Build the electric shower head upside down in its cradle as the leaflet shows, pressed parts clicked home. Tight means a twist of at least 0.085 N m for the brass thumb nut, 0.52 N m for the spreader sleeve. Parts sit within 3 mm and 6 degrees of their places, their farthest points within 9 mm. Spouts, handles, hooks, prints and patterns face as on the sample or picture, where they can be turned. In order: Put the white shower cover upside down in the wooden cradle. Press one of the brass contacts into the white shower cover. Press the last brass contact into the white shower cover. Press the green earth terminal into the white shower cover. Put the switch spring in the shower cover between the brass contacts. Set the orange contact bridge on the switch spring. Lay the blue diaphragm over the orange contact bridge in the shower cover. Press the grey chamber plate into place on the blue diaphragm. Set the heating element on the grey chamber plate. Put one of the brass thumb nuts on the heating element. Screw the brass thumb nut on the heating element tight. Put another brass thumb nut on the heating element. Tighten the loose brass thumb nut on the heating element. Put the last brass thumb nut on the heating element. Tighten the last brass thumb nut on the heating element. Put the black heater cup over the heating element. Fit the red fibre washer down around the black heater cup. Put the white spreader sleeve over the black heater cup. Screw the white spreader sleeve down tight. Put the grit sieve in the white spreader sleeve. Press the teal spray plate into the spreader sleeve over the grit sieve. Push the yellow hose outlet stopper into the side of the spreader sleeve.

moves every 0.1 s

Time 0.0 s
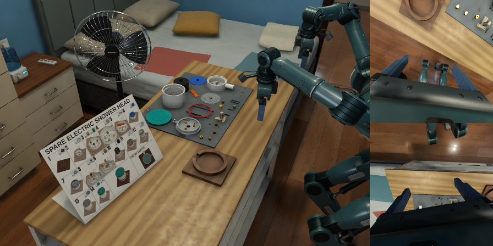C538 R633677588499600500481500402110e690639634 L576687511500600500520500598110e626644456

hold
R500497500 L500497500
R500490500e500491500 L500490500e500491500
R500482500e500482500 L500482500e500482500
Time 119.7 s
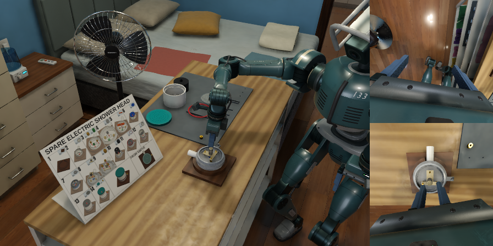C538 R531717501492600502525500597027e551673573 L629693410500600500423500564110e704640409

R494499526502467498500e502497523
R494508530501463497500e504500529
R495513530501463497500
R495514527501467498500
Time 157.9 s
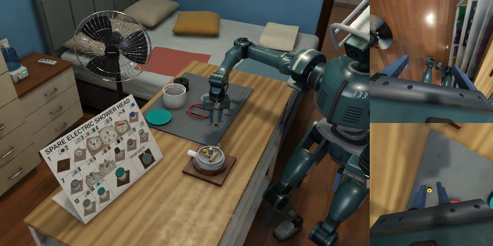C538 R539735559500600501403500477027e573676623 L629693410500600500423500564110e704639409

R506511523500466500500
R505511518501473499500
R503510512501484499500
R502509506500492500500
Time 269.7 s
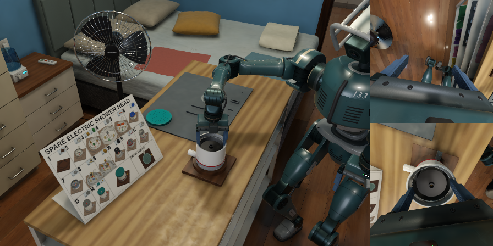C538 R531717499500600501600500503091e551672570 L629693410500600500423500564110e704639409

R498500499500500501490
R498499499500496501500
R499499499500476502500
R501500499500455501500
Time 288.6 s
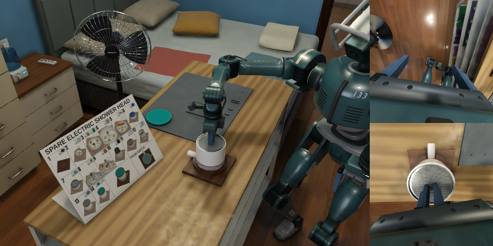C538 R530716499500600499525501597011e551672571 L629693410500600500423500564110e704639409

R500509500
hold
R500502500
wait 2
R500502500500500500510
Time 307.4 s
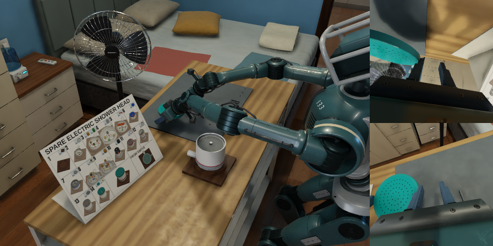C538 R500724588440571537552499585039e606682585 L477725548438571534450498413039e543664467

R515465468499500501500 L521466479501503499500
R518470464 L523471475
R520474460499500501500 L525476471501503499500
R521478458 L526480470
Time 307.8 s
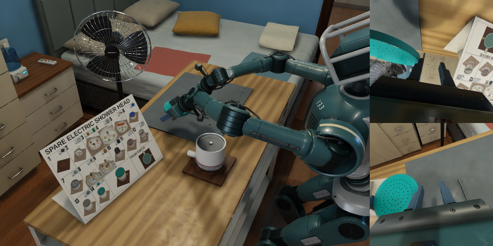C538 R509712575440571538553499585039e608676589 L485713535439571535449498414039e542652451

R522482457499500500500 L527484468501503499500
R523486456499500500500 L528486467
R523489455499500501500 L528489466501503499500
R523490455499500501500e495492493 L528491466
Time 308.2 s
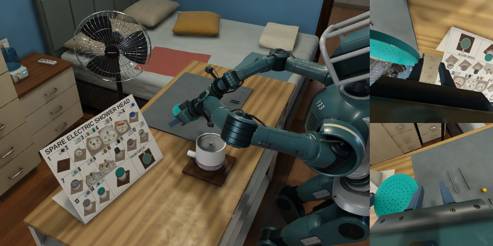C538 R519707559441571539555499584039e607673588 L495708520439571536447498415039e543646432

R524491455 L529492466501503499500
R524492455499500500500 L529493467501503498500
R524493455498501500500 L528494466501503498500e511509455
R524492455 L528494465501503499500
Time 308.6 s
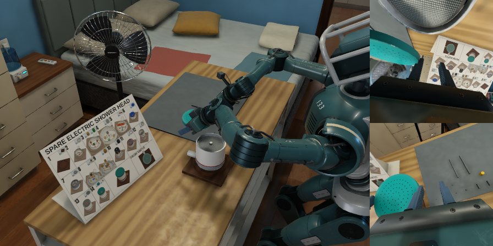C538 R530704542442571540556499583039e604670583 L505705504440571537446498416039e547646414

R524493455499500501500 L529493466501504499500
R524494455499500501500e488489478 L529494466
R524495455e489474474 L529496465501503499500
R523497455499500501500e491465470 L528498465501503499500e524528456
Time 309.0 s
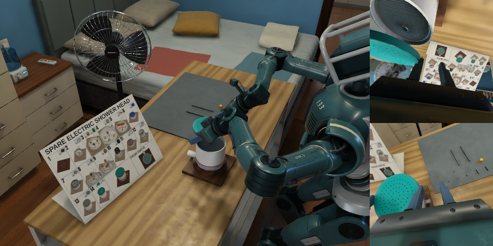C538 R539702528443571541557499582039e599665575 L514703490440571538445498417039e555652395

R522501457e492467468 L526502467501504499500e527532458
R519505461498501501500e493475467 L523506471
R512510471e494489475 L517511480
R505515480 L511516489
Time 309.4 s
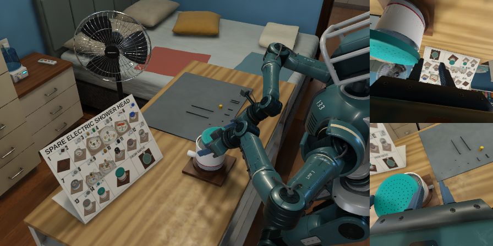C538 R548705513443571542559499581039e597655563 L522706475441571539443498418039e566664380

R500514489 L506515497
R497509495 L504511503
R497504497499499501500
hold
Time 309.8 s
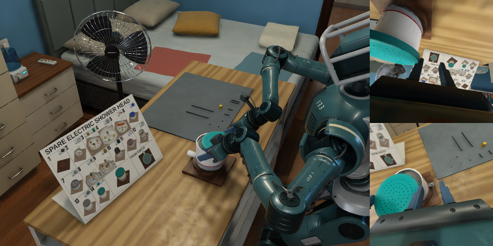C538 R548709512444571542559499581039e596657561 L522710475441571539443498418039e567666379

hold
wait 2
R495499499499498501500 L504501506
R493500501499497501500 L502501507501500499500
R489501505499496501500 L501502510501498499500
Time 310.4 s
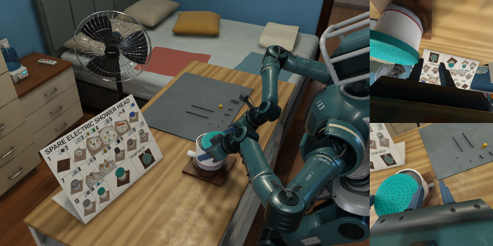C538 R548709513443571542558499581039e596657562 L521710475441571539444498417039e566665380

R486501508499494501500 L500502512501497498500
R484502509498493501500 L499503514501497498500
R484502509498493501500 L499503514502497499500
R487503506499494501500 L500504513502498499500
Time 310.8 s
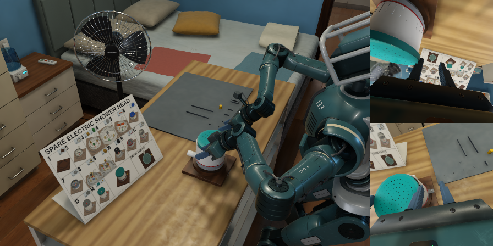C538 R542710518441571537552498586039e598657568 L519712479439571534451499413039e560661386

R490504503499495502500 L501506511502499499500
R493506499 L503507508501500499500
R496507496 L504508506
R497507494 L504508505
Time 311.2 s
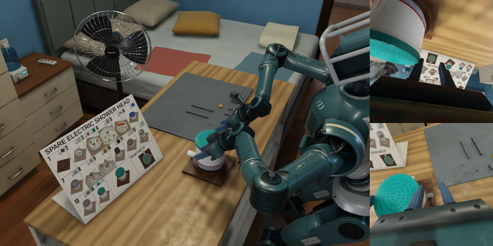C538 R540713521439571536549498587039e598659570 L518715480437571531454498411039e558661389

R498506494 L505507505
L505504505
hold
hold
R497503494 L505504506
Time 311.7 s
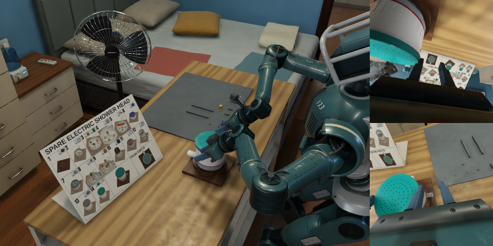C538 R540715521439570536549499587039e598660570 L518716480437571532454499411039e557661389

R497506493 L506507507
R497509492 L506510508
R496512491 L506513508
R495513490 L507514509
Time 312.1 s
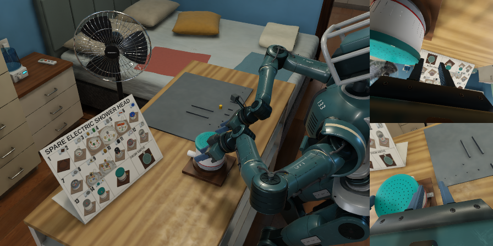C538 R540715520438570536550499587038e598661569 L518716480436570532454499411038e557662390

R495515490 L507516510
hold
hold
R495512491 L506514509
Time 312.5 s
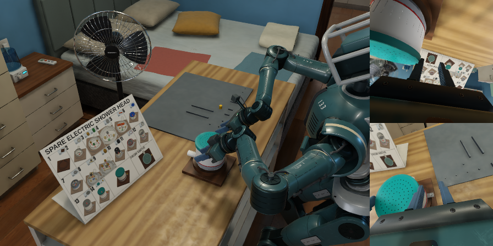C538 R540715520437569537550500586038e598661569 L518716480435569532455499411037e557662390

R496509491 L506510508499504496500
R496504493 L505505507
R497499494 L505500506
R497496494 L505497506
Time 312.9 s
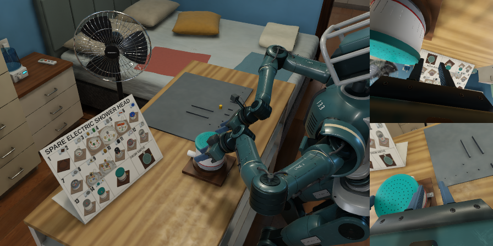C538 R540715520438570536550499587038e598661570 L518716480436570532455499411038e557662389

R498494495 L505495505
R498494494 L505495505
hold
hold
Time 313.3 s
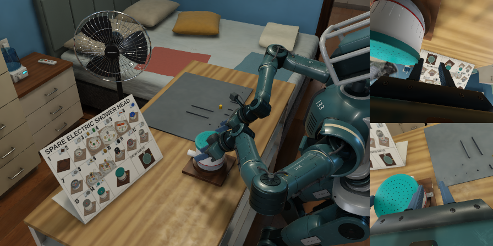C538 R540714521439571536549498587039e598660570 L518715480437571531454498411039e557662389

hold
hold
R498500495 L505501506
R499502495 L504503505
R500503498 L503503502
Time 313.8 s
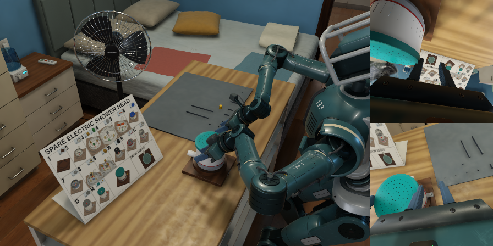C538 R540715521439571536549498587039e598660570 L518716480437571531454498411039e557662389

R502502501 L501501498
R502501504 L499501496
R502499505 L497500495
R502495504 L498495497
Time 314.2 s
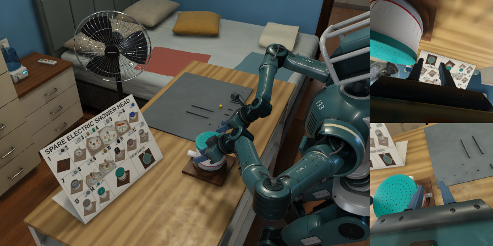C538 R541715522438571534548500588040e599660572 L518716479438571534452500412040e559663387

R501491504499500499500 L500490499500501500500e503503497
R501490511497502498500 L503485503499503499500
R502493521494504497489e511496519 L506484507499505498460
R504501532490507495500e517501530 L508487512498508498500
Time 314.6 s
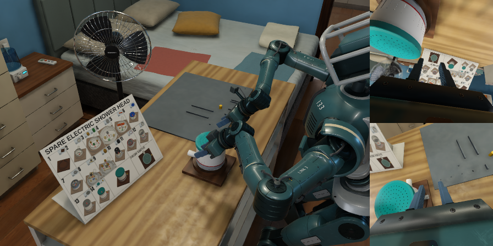C538 R541711528442575532551504586030e602658577 L519710480441573536448500415035e560663386

R504506541488509493500 L509492513498510498500
R505510546487510492500 L508496513498509498500
R505513547487511492500 L507498511499508499500
R505514547488511491500 L507499511499508499500
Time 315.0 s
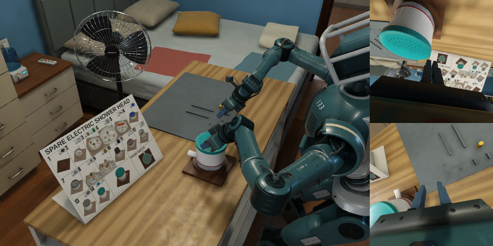C538 R543715545453585525563512577029e612663592 L522708485447575541438499422004e559661388

R505515547489511491500 L508501512499509498500
R505515546489511491500 L508503513499509498500
R505515547489512491500 L507505511499508499500
R504515547490512491500 L505506507500505499500
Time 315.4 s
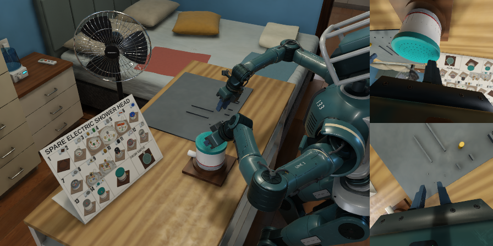C538 R545721565469594517576514563029e621668602 L525709490454576546429499430000e557660390

R504515547491512490500 L503507503500503499500
R505516546491513490500e510505507 L501505501
R505517546492513490500e505507504
R505516545493512490500e503508501
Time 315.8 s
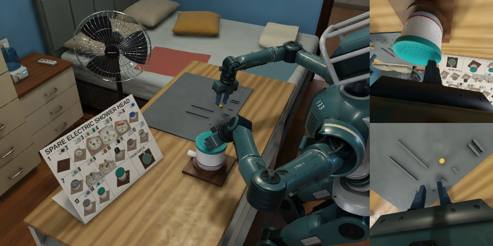C538 R547729587488599507589508544029e626672605 L526711491456577547427500432000e556660391

R505517541493511490500
R503516534495509492500
R502515525497507494500
R502511516498505496500
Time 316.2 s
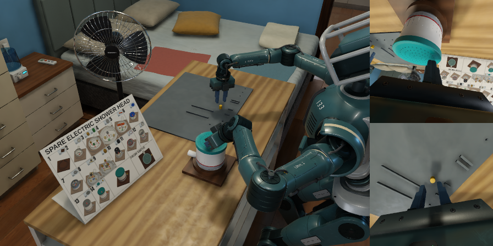C538 R549736601499600500595501532029e624675604 L526711491456577547427500432000e556660391

R501509508
hold
hold
R500500500
hold
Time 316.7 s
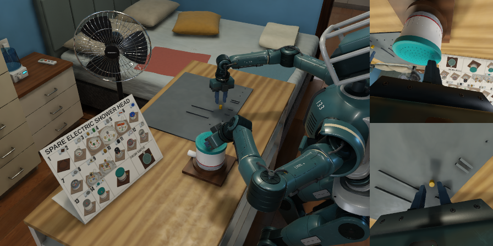C538 R549737602500600499595500531029e624677604 L526711491456577547427500432000e556660391

hold
R500503499
R501507498
R501513498
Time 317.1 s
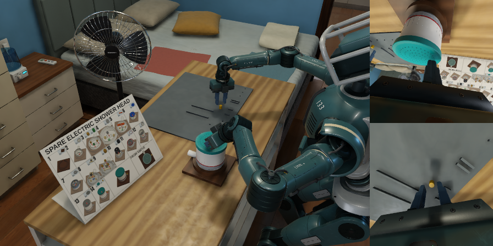C538 R549739601500600500595500531029e624677604 L526711491456577547427500432000e556660391

R501516500
R500514500
R499508500
R500503500
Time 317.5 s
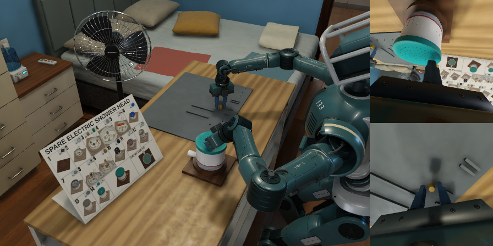C538 R549744601500600500595500531029e624680604 L526711491456577547427500432000e556660391

hold
R500501500500500500471
hold
hold
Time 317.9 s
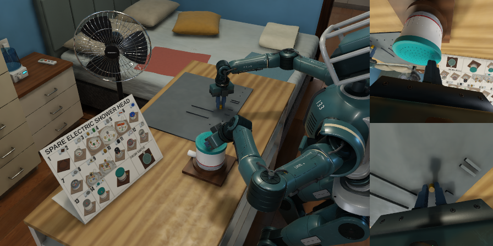C538 R549744601500600500595500531017e624680604 L526711491456577547427500432000e556660391

hold
hold
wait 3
R500494500
R500488499
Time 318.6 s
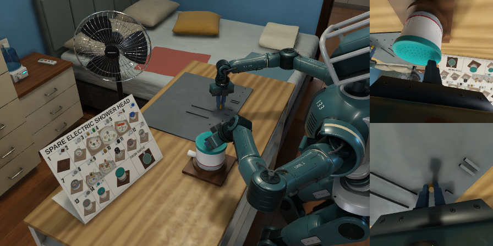C538 R549743601500600500595500531013e624680604 L526711491456577547427500432000e556660391

R499483492500502500500
R498481482500505500500
R496481467500508500500
R495483456500511499500
